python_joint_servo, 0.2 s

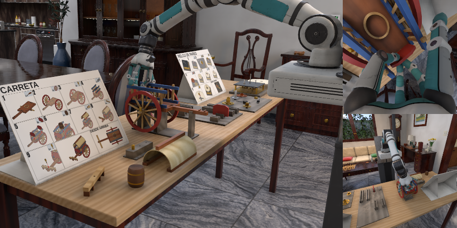R joints 6 61 58 24 64 -16, 761 19 967, 1 37 -93, 100 -3 0, 11, tips 0 -14 146, 99 -32 141, 8 11 146, -8 11 146, -90 -29 145. Torso joints 764. Base. Camera -82 1272 1276, 46 -85 -27, -88 -48 3
arm.servo_j([0.105, 1.068, 1.014, 0.417, 1.123, -0.274])
arm.gripper.move(0.011)
arm.move_thumb(0.000, -0.014, 0.146)
arm.move_index(0.099, -0.032, 0.141)
arm.move_middle(0.008, 0.011, 0.146)
arm.move_ring(-0.008, 0.011, 0.146)
arm.move_little(-0.090, -0.029, 0.145)
torso.move(0.764)
base.move(0.000, 0.000, 0.000)

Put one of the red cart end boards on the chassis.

arm.servo_j([0.107, 1.057, 1.017, 0.415, 1.132, -0.272])
arm.gripper.move(0.021)
arm.move_thumb(0.000, -0.019, 0.147)
arm.move_index(0.108, -0.035, 0.134)
arm.move_middle(0.011, 0.015, 0.146)
arm.move_ring(-0.011, 0.015, 0.146)
arm.move_little(-0.106, -0.034, 0.135)
